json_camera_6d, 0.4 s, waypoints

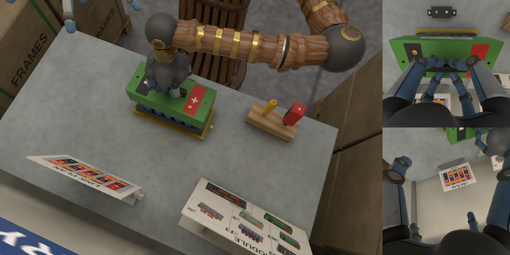R -284 -294 692, -11 77 63, 16 64 -75, 195, tips 0 -110 179, 146 0 158, 0 109 179, -146 0 157. L -69 -138 912, 0 31 95, 92 -36 12, 22, tips 0 21 178, 21 1 177, -2 -21 178, -22 -2 178. Base. Camera 1897, 0 -31 -95
{"right": {"position": [-0.284, -0.294, 0.692], "rotation": [0.980, -0.020, 0.199, 0.165, 0.642, -0.748], "gripper": 0.195, "thumb": [0.000, -0.110, 0.179], "index": [0.146, 0.000, 0.158], "middle": [0.000, 0.109, 0.179], "ring": [-0.146, 0.000, 0.157]}, "left": {"position": [-0.069, -0.138, 0.912], "rotation": [-0.381, -0.880, 0.281, 0.924, -0.362, 0.120], "gripper": 0.022, "thumb": [0.000, 0.021, 0.178], "index": [0.021, 0.001, 0.177], "middle": [-0.002, -0.021, 0.178], "ring": [-0.022, -0.002, 0.178]}, "base": [0.000, 0.000, 0.000]}

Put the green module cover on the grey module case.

{"right": {"position": [-0.284, -0.294, 0.692], "rotation": [0.980, -0.020, 0.199, 0.165, 0.642, -0.749], "gripper": 0.195, "thumb": [0.000, -0.110, 0.179], "index": [0.146, 0.000, 0.157], "middle": [0.000, 0.109, 0.178], "ring": [-0.146, 0.000, 0.157]}, "left": {"position": [-0.068, -0.129, 0.941], "rotation": [-0.390, -0.877, 0.280, 0.921, -0.370, 0.121], "gripper": 0.008, "thumb": [0.000, 0.005, 0.169], "index": [0.006, -0.008, 0.169], "middle": [0.007, 0.001, 0.165], "ring": [-0.004, 0.010, 0.167]}, "base": [0.000, 0.000, 0.000]}
